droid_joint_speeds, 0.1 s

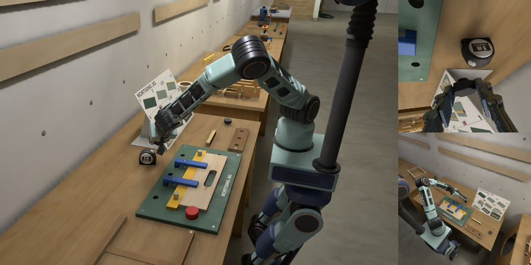R joints -61 49 -43 109 -32 33 -65, 559 39 968, 40 -63 -67, 85 53 1, 40. Torso joints 401. Base. Camera 92 1099 1615, 24 -85 -47, -96 -28 2

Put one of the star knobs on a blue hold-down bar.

[-0.62, -0.23, -0.19, 0.66, -0.10, -0.07, 0.41, 0.78, 0.000, 0.000, 0.000, 0.00]
